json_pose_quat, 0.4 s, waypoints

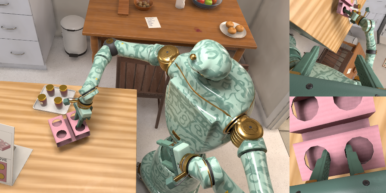R 528 -327 104, 35 0 -94, -11 -99 -4, 30. L 408 141 424, 5 -77 -64, -6 -64 76, 70. Base. Camera 778 403 1225, -44 -48 -76, -81 57 11
{"right": {"position": [0.528, -0.327, 0.104], "rotation": [0.011, -0.983, 0.060, -0.176], "gripper": 0.030}, "left": {"position": [0.408, 0.141, 0.424], "rotation": [0.422, 0.906, -0.017, 0.037], "gripper": 0.070}, "base": [0.000, 0.000, 0.000]}

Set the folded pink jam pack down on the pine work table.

{"right": {"position": [0.532, -0.345, 0.050], "rotation": [-0.008, -0.982, 0.062, -0.177], "gripper": 0.000}, "left": {"position": [0.408, 0.141, 0.423], "rotation": [0.422, 0.906, -0.017, 0.040]}}
